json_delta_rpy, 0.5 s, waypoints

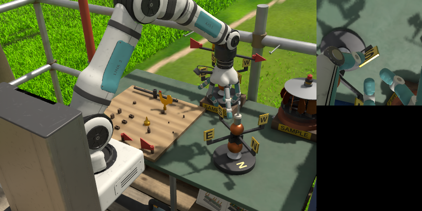R 602 -155 204, 0 0 -100, 82 -58 0, 33, tips 0 -24 147, 112 -36 130, 15 20 147, -15 20 147, -112 -37 130. Base. Camera -421 -590 901, 68 49 -54, 56 -83 -5

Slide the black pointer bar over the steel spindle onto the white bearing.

{"arm": {"position": {"x": 2.0, "y": 1.8, "z": -30.5}, "rotation": {"roll": -0.1, "pitch": 0.2, "yaw": -0.2}, "grip": 0.11, "thumb": {"thumb_x": 0.0, "thumb_y": 6.2, "thumb_z": -0.2}, "index": {"index_x": 1.4, "index_y": -0.5, "index_z": -1.4}, "middle": {"middle_x": -4.1, "middle_y": -5.0, "middle_z": -0.1}, "ring": {"ring_x": 3.6, "ring_y": -6.0, "ring_z": -0.1}, "little": {"little_x": 0.0, "little_y": 0.0, "little_z": -1.0}}, "base": {"forward": 0.6, "left": 0.3, "turn_left": 0.0}}
